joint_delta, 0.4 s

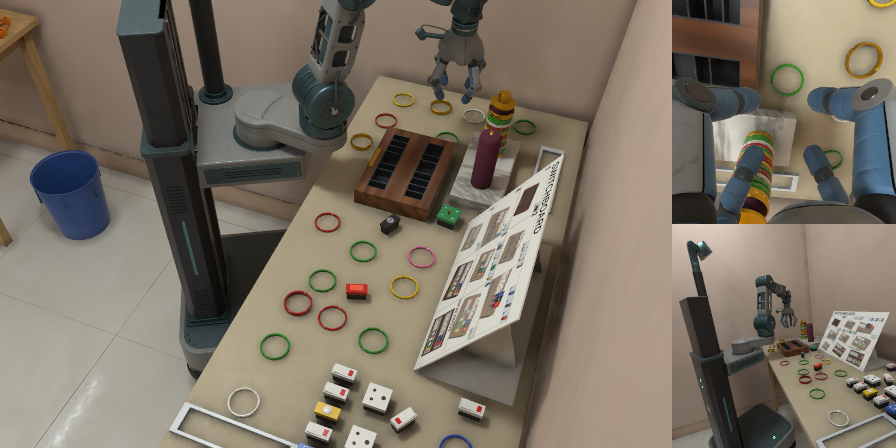R joints 34 -50 6 106 1 68 -8, 528 -1 172, 0 0 -100, 92 40 0, 65, tips 0 -42 157, 42 0 157, 0 42 157, -42 0 157. Torso joints 521. Base. Camera 83 -1279 1134, 8 67 -74, 99 -12 0

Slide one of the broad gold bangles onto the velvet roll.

R410486579517495404621501i500500500m500500500r500500500 B500500500
